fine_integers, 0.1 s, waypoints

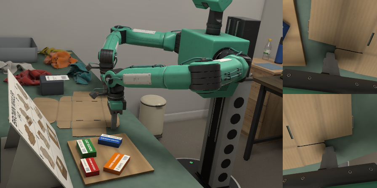R 554 -150 833, -1 -5 -100, -11 -99 5, 0. L 602 217 833, 1 6 -100, -11 -99 -6, 0. Base. Camera 899 1268 1395, -34 -87 -35, -94 33 8
55410,-15032,83257,30842,-1734,-141,0,60185,21737,83262,-30762,1754,-136,0,0,0,0

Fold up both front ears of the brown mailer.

53024,-16940,83088,30932,141,-56,27,53103,19546,83093,-30940,11,55,27,-35,6,3
